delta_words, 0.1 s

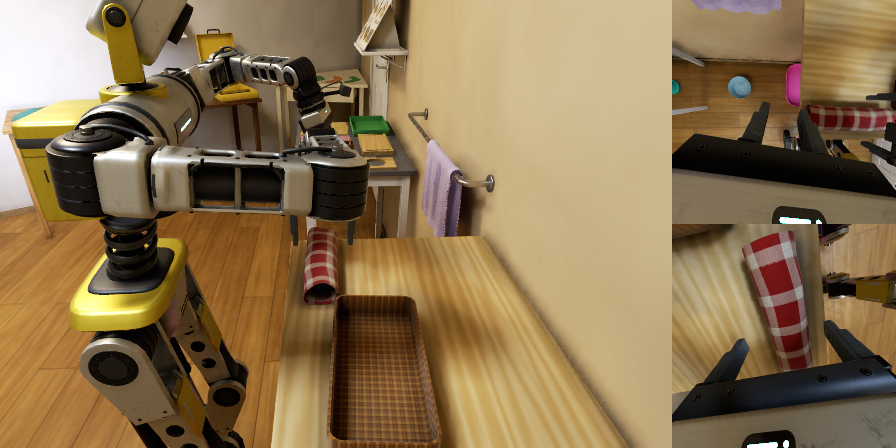R -31 464 813, -1 100 0, -100 -1 -2, 106. L -8 354 1037, 37 93 -6, -16 0 -99, 40. Base. Camera 553, 0 47 88, 100 1 0

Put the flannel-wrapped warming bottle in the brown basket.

R left 4 down 19 tipaway 0 B500500500
